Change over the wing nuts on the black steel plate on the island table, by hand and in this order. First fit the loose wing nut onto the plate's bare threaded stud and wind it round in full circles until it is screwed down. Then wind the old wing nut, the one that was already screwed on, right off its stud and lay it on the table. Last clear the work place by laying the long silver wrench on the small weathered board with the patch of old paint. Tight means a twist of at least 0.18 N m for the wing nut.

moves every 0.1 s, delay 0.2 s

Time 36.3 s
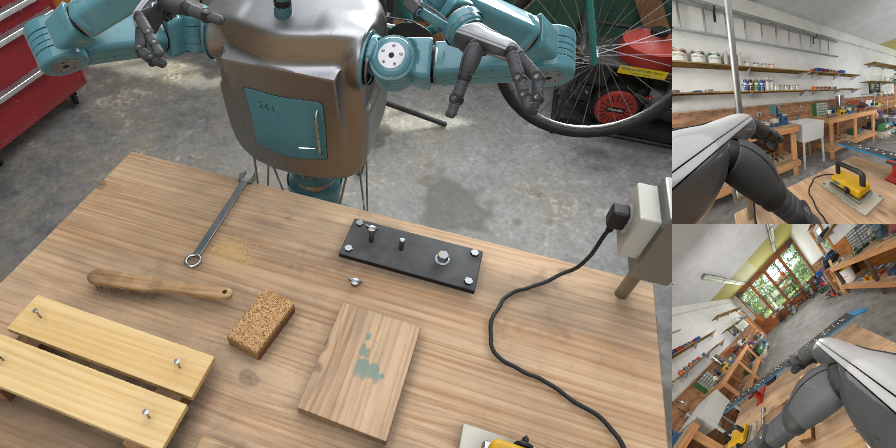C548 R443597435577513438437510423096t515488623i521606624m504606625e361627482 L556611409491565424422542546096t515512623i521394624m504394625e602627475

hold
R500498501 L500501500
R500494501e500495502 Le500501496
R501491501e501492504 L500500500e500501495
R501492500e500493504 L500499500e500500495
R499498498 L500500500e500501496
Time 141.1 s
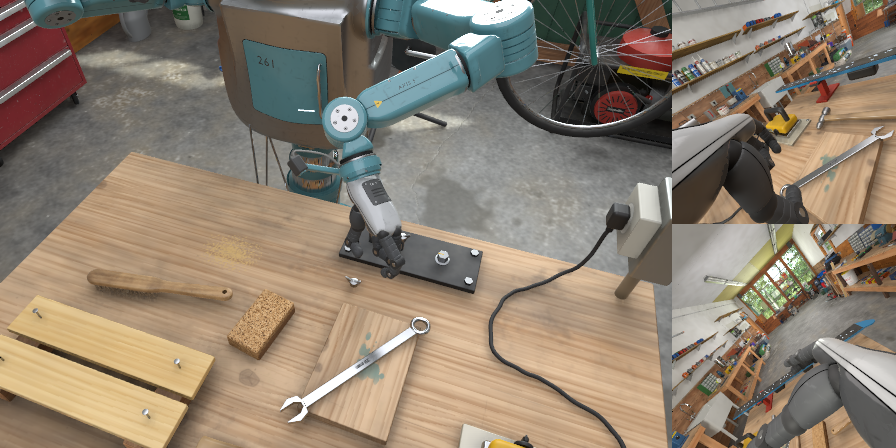C548 R443573435577513438437510423096t515488623i521606624m504606625e364606491 L514657370496595468440523577032t515485608i516421609m507456574e564598436

hold
hold
hold
hold
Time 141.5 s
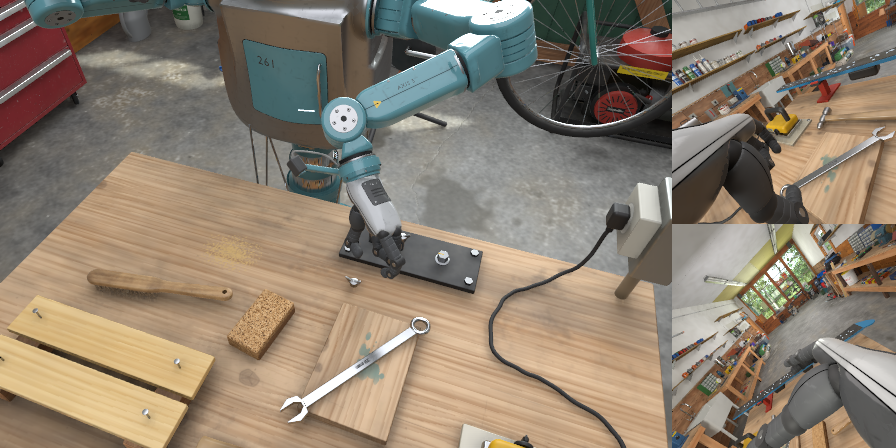C548 R443573435577513438437510423096t515488623i521606624m504606625e364606490 L514656369496594467439524576032t515485608i516421609m507456574e564598436

hold
hold
hold
hold
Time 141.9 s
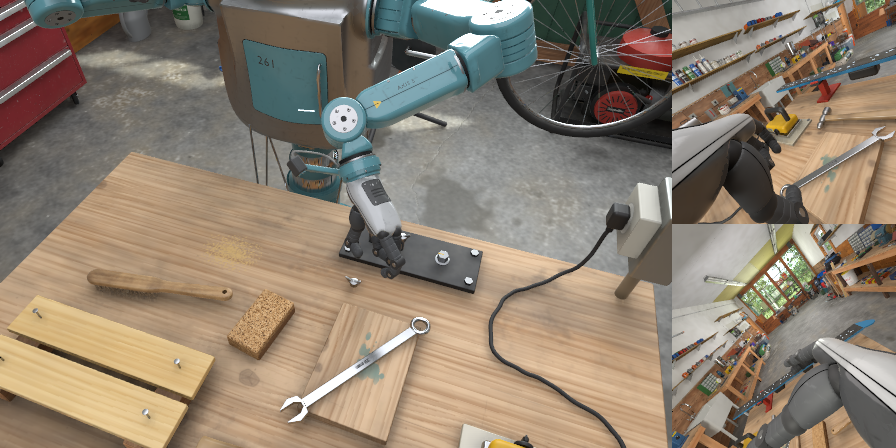C548 R443573435577513438437510423096t515488623i521606624m504606625e364606490 L514657369496594468439524576032t515485608i516421609m507456574e564598436

hold
hold
hold
hold
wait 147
done
